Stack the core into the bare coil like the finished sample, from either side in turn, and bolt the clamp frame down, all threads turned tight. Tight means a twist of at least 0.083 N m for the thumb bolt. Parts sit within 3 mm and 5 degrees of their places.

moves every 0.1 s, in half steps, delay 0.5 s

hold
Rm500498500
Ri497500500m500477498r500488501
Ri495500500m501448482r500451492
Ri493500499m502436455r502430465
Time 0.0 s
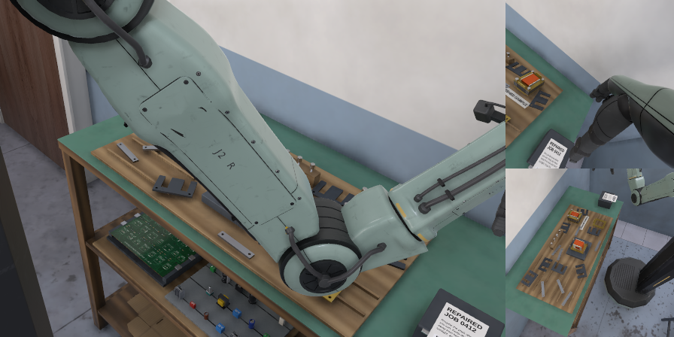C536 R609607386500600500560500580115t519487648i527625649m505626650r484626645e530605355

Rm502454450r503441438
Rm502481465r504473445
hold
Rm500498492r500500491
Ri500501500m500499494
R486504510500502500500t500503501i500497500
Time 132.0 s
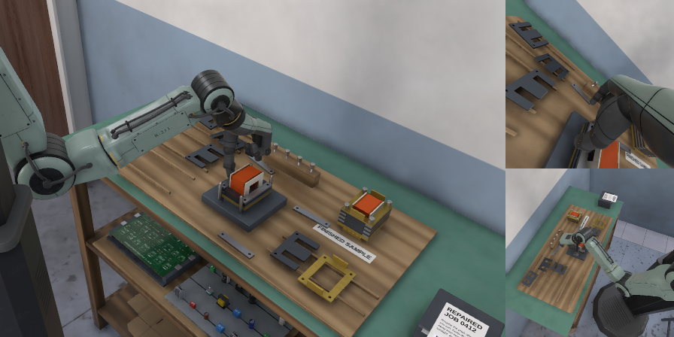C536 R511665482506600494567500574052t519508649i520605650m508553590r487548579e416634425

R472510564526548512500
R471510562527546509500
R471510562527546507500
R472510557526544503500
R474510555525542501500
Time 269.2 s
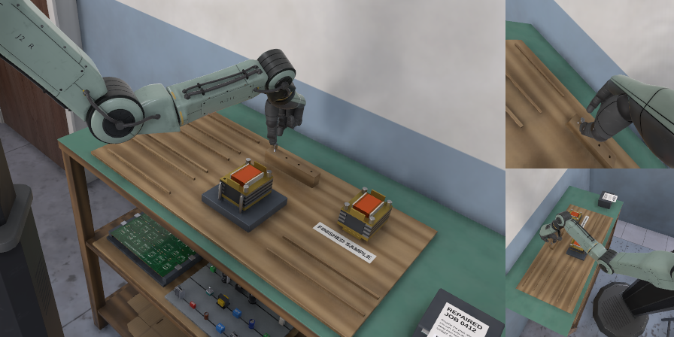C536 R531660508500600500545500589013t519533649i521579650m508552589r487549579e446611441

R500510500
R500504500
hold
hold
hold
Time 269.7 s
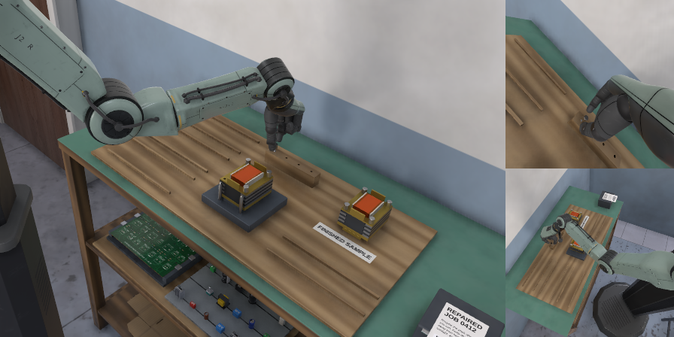C536 R531665508500600500545500589013t519533649i521579650m508552589r487549579e445611440

Rt500504500i500498500
Rt500505500i500496500
Rt500505500
Rt500505500i500496500
Rt500505500i500496500
Rt500505500i501496500
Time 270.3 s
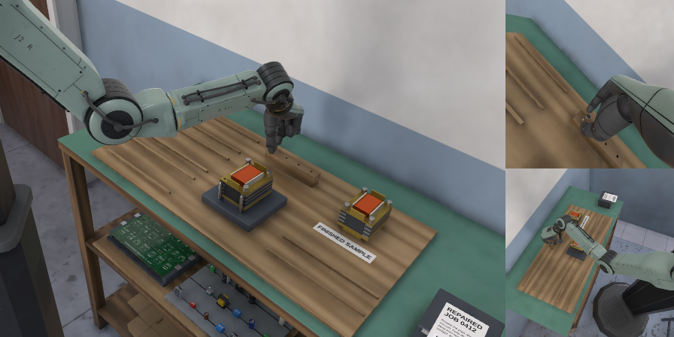C536 R531667508500600500545500589013t519533649i521579650m508552589r487549579e445611440

Rt500505500i501496500
Rt500505500i501496500
Rt500506498i500494498m500500499r500500499
Rt501513495i502487495m500500496r500500496
Rt502519492i503481492
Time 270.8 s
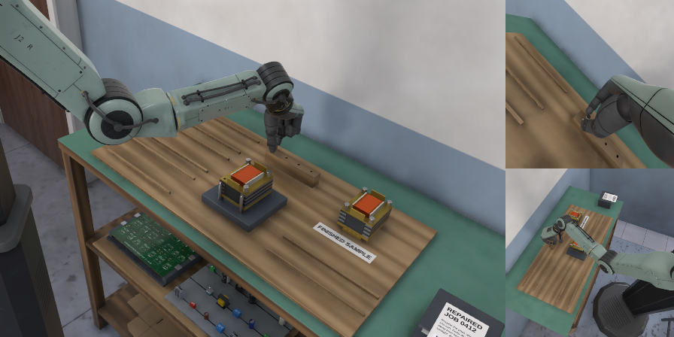C536 R531667508500600500545500589003t520541649i521573650m508552589r487549579e445611440

Ri503482493m500500496r500500496
Rt503519493i503482493m500500496r500500497
Rm500500496r500500497
Rm500500496r500501497
hold
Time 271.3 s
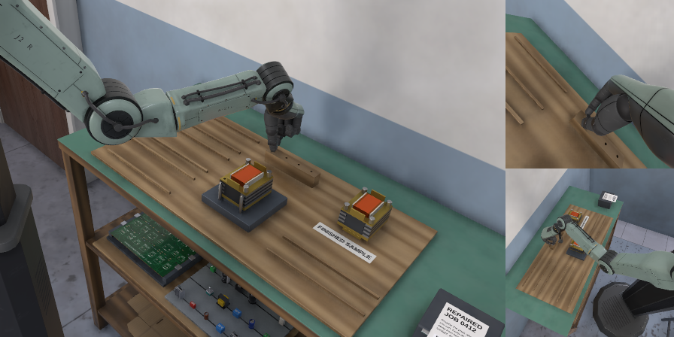C536 R531666508500600500545500589000t519544649i521571650m508552589r487549579e445611440

Rm500500496r500501497
R500494500
R500488500m500501497r500501497
R499474498
R498456499
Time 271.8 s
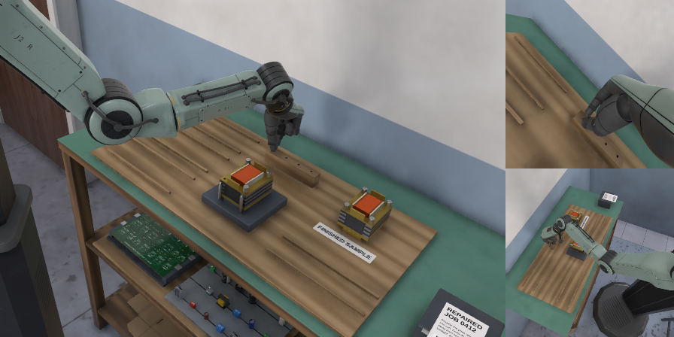C536 R531667508500600500545500589000t519545648i522570649m508553581r487549572e445611440

R491444488
R479440470
R465446447
R450452424
R443460412
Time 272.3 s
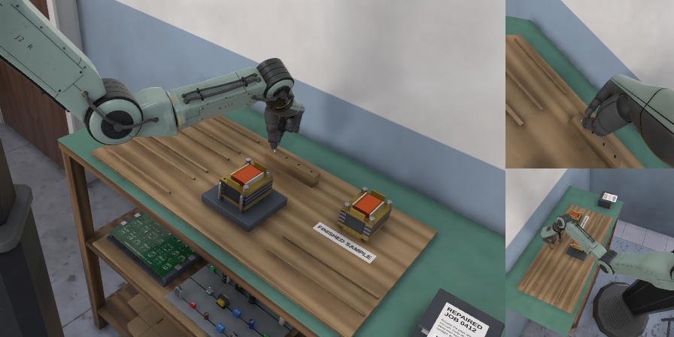C536 R531664508500600500545500589000t519545648i522570649m508554577r487551568e445611440

R440462411
R438466409
R439474407
R440484411
R444496416
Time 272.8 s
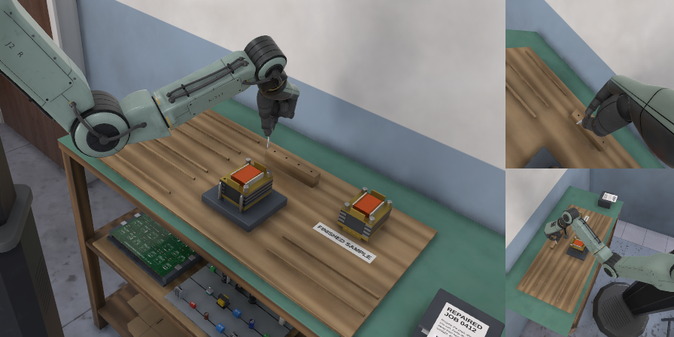C536 R526650499501600500545499589000t519545648i522570649m508554577r487551568e439617434

R454506432
R472514458
R486512481
R496508493
hold
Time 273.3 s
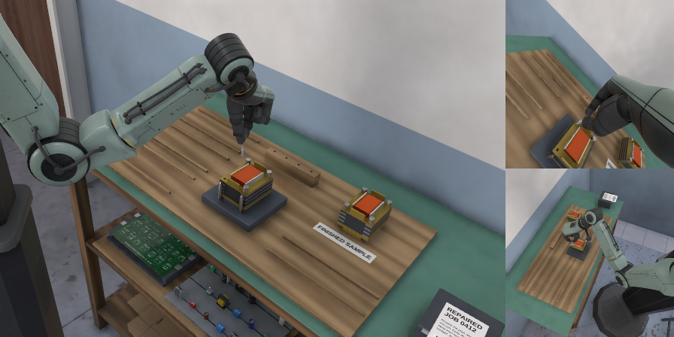C536 R507640472502600501545498589000t519545648i522570649m508554577r487551568e424624423

hold
hold
hold
R500504500
R500508500
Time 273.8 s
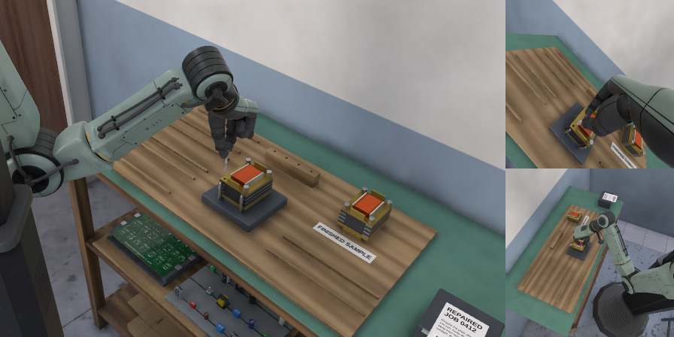C536 R500642461501600500545499589000t519545648i522570649m508554577r487551568e416627419

R500510500
R498510501
R498510501
R500512500t504519493m500500499r500501499
R500512500
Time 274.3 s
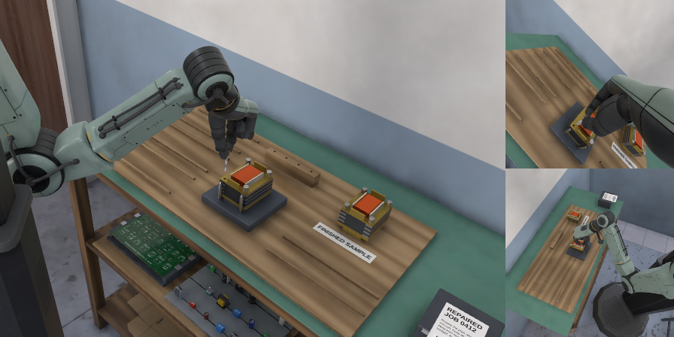C536 R500642461500600500545500589000t519545648i522570649m508554577r487551568e417627419

R500510500
R500510500
R500510500
R500510500
R500510500
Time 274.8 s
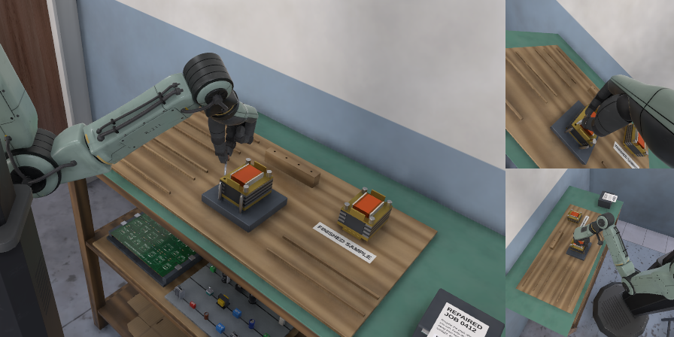C536 R500645461500600500545500589000t519545648i522570649m508554576r487551568e415627418

R498512501
R498512501
R500510500
R500510500
R500510500
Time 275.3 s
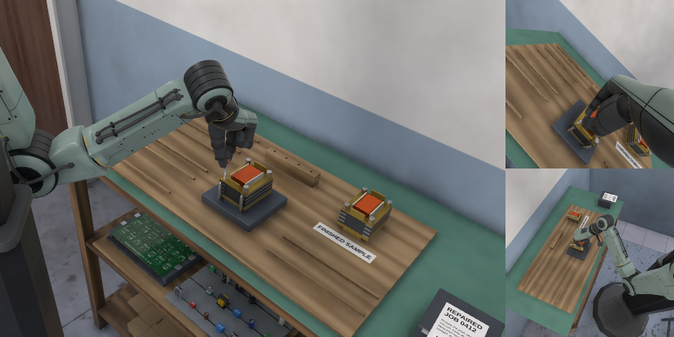C536 R500648461500600500545500589000t520545648i522570649m508554576r487552567e414627418

R500510500
R500510500
R500510500
R500510500
R499512498
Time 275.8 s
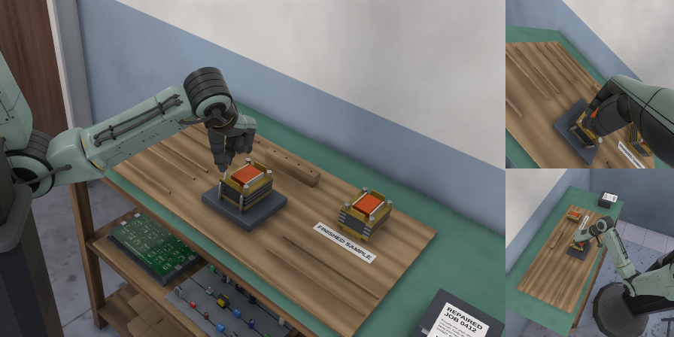C536 R499651461500600500545500589000t520545648i522570649m508554576r487552567e412628418

R500512500
R500510500
R500510500
R500508500
R498506501
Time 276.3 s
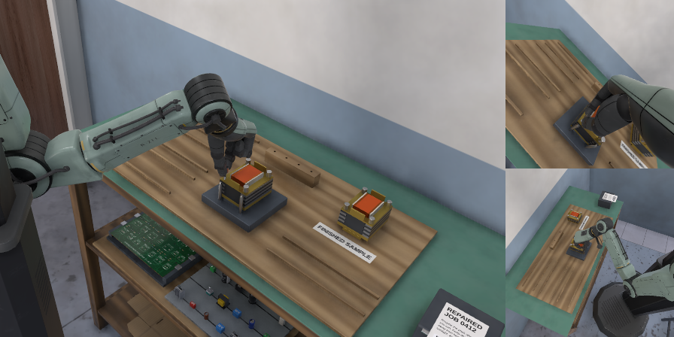C536 R500654461500600500545500589000t520545648i522570649m508554576r487552567e411628418

R498504501
hold
hold
R501500502t503515495i502487496
R501502502t501505499i501496499
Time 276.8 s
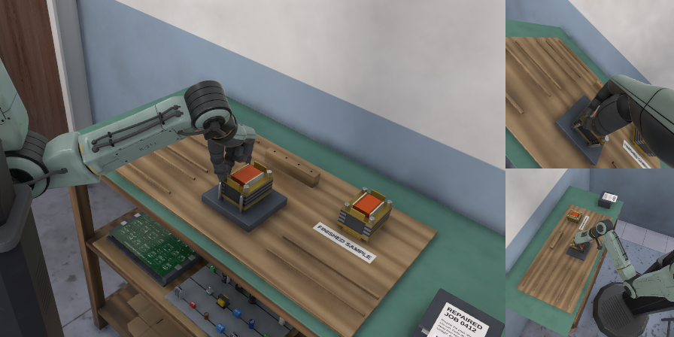C536 R500657461500600500545500589000t520545648i522570649m508554576r487552567e410628418

Rt500499500i500501500
hold
Ri500501500
Rt500500499
Rt500498500i499504500
Ri499503500m500500502r500499502
R500494500t501496500i499506500
R500484500t500497500m500500502r500499502
R500478500i500502501m500500502r500499504
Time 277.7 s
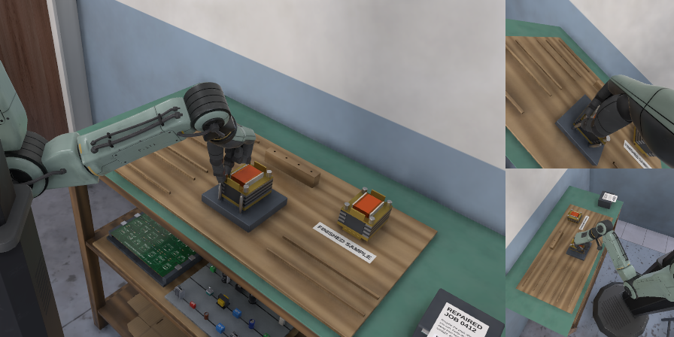C536 R499658461500600500545500589002t520541649i522570649m508554576r487552567e410628418

R500478500m500497505r500499506
R500484500m500497506r500498507
R500494500m500500504r500499506
Rm500500503r500499504
Rm500500503r500500503
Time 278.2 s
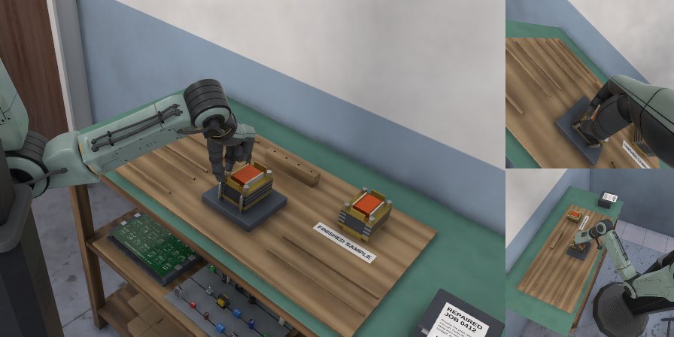C536 R499656461500600500545500589009t520537649i521576649m508554578r487551569e410628418

Rm499500503
Rt500497501i499504501
Rt499485503i498518503
Rt500470503i498531502m500501502
Rt500459499i499541497m500501502
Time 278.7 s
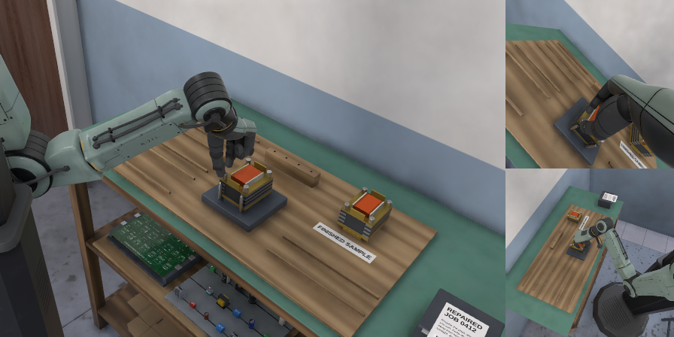C536 R499653461500600500545500589008t520537649i521576650m509552584r487549578e412628418

Rt501467496i500530495m500501503
Rt500479496i500517496
Ri501506498m500500501
hold
Rt500502500i500497501
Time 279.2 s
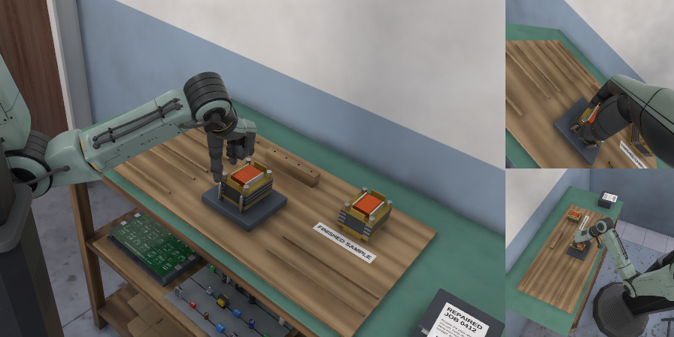C536 R499653461500600500545500589042t519515652i519601653m508552588r487549580e412628418

R502498499t500508501i499491502
R503494497t500511501i499488502
R505494496t500511501i500488501
Rt500511500i500490500
R500500500t500511500i500491500
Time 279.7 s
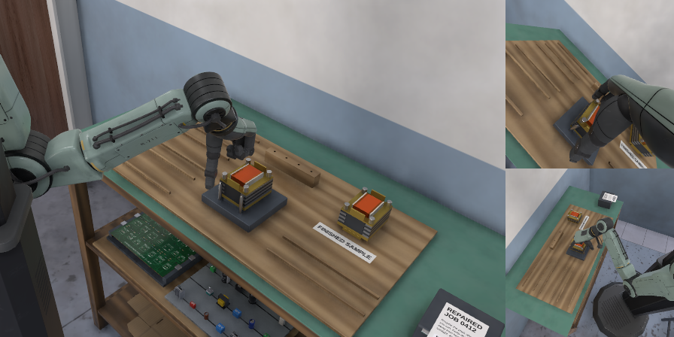C536 R499653461500600500545500589082t519487648i520625648m508553590r487549580e412628418

Rt500510498i500491496
Rt500510493i500490491
Rt501511485i501491487
Rt502510482i502492484
Rt502507487i503492489
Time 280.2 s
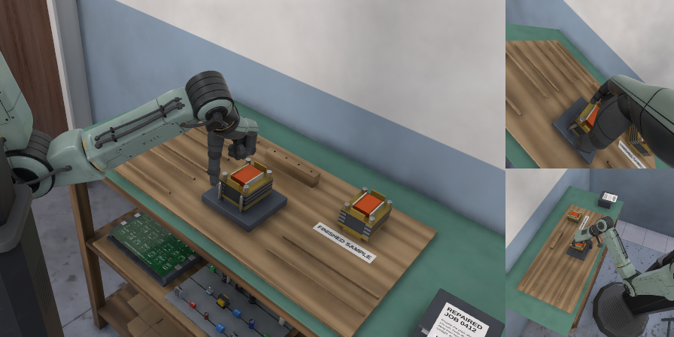C536 R500653461500600500545500589058t519504649i519607650m508553590r487549580e413628418

Rt501507494i502491494
Rt500509498i501490499
Rt500509500i501489500
Ri501495500
Rt501505500i501495500
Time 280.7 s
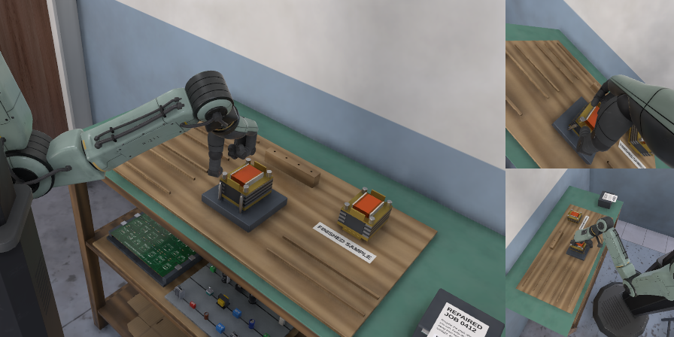C536 R500653461500600500545500589031t521521632i521591633m508553590r487549580e413628418

Rt500506500
Rt500497499i500496499m500500499
Rt500497500i500499500m501500500
Rt500499500m500500501
Rt500503500m500500501
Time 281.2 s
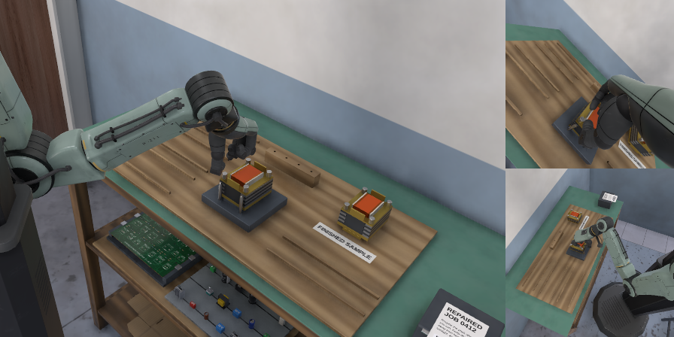C536 R500653461500600500545500589014t522533629i523578631m508553590r487549580e413628418

Rt500505500
R500502500t500503499i500497499m500500499
R500512500t500502500i500499500
R500524500t500501499i500498499
R500530500t501504498i501496498m500500497r500500497
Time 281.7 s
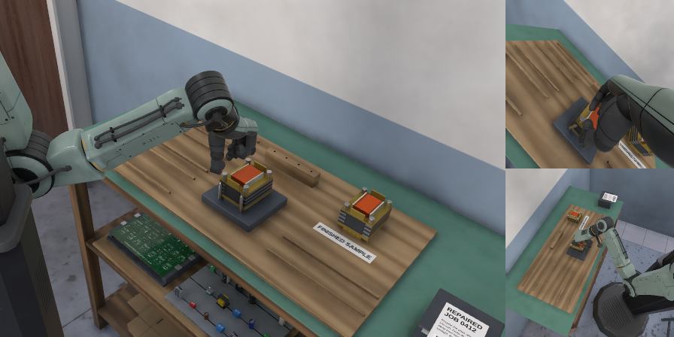C536 R500653461500600500545500589011t522534629i524575631m508552590r487549580e413628418

R500528500t500501500i500501500m500500501r500500501
R498522501t500499501m500500501r500500501
R496514499
R479508493
R463502487
